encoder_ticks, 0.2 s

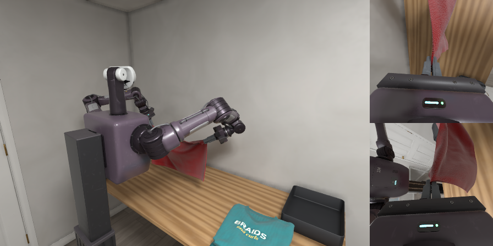R joints 117 26 -141 63 -54 101 -110, 516 -150 398, -55 71 -45, 63 -1 -78, 3. L joints 141 71 -123 109 -78 14 -143, 505 332 404, 35 -14 -93, -94 0 -35, 3. Torso joints 825. Base. Camera -375 -772 779, 73 64 -24, 66 -75 0
3374,2344,444,2770,1433,3203,796,3,3656,2851,647,3291,1160,2208,424,3,825,0,0,2048

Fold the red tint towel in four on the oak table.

3355,2335,427,2753,1491,3253,876,0,3657,2851,647,3293,1154,2210,424,0,824,0,0,2048
